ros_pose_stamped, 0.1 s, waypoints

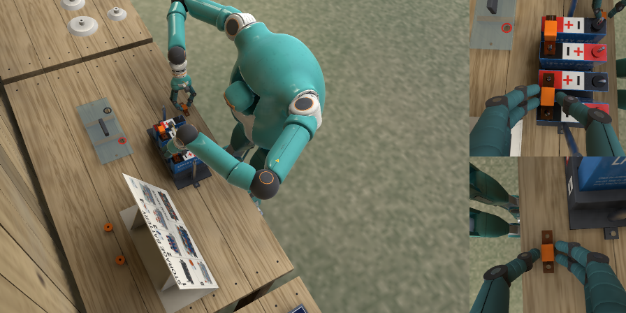R 283 -196 30, 1 34 -94, 100 -1 1, 23, tips 0 -20 145, 12 20 147, -12 20 147. L 446 57 129, 3 -37 -93, -100 0 -3, 23, tips 0 20 145, 12 -20 146, -12 -20 146. Base. Camera 795 846 1493, -34 -42 -84, -87 48 11
right_pose: {position: {x: 0.2831, y: -0.1961, z: 0.0302}, orientation: {x: -0.698, y: -0.695, z: -0.125, w: 0.119}}
right_gripper: {position: 0.0230}
right_thumb: {thumb_x: 0.0000, thumb_y: -0.0204, thumb_z: 0.1453}
right_index: {index_x: 0.0115, index_y: 0.0197, index_z: 0.1467}
right_middle: {middle_x: -0.0115, middle_y: 0.0197, middle_z: 0.1466}
left_pose: {position: {x: 0.4455, y: 0.0572, z: 0.1293}, orientation: {x: 0.694, y: -0.694, z: 0.145, w: 0.124}}
left_gripper: {position: 0.0227}
left_thumb: {thumb_x: 0.0000, thumb_y: 0.0200, thumb_z: 0.1452}
left_index: {index_x: 0.0115, index_y: -0.0200, index_z: 0.1463}
left_middle: {middle_x: -0.0115, middle_y: -0.0197, middle_z: 0.1460}
base: {forward: 0.0000, left: 0.0000, turn_left: 0.000}

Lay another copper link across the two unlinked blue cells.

right_pose: {position: {x: 0.2831, y: -0.1961, z: 0.0212}, orientation: {x: -0.694, y: -0.697, z: -0.129, w: 0.124}}
right_gripper: {position: 0.0218}
right_thumb: {thumb_x: 0.0000, thumb_y: -0.0194, thumb_z: 0.1453}
right_index: {index_x: 0.0115, index_y: 0.0177, index_z: 0.1467}
right_middle: {middle_x: -0.0115, middle_y: 0.0187, middle_z: 0.1466}
left_pose: {position: {x: 0.4455, y: 0.0571, z: 0.1305}, orientation: {x: 0.694, y: -0.695, z: 0.146, w: 0.123}}
left_gripper: {position: 0.0315}
left_thumb: {thumb_x: 0.0000, thumb_y: 0.0249, thumb_z: 0.1451}
left_index: {index_x: 0.0115, index_y: -0.0239, index_z: 0.1463}
left_middle: {middle_x: -0.0115, middle_y: -0.0237, middle_z: 0.1460}
base: {forward: 0.0004, left: 0.0004, turn_left: 0.000}
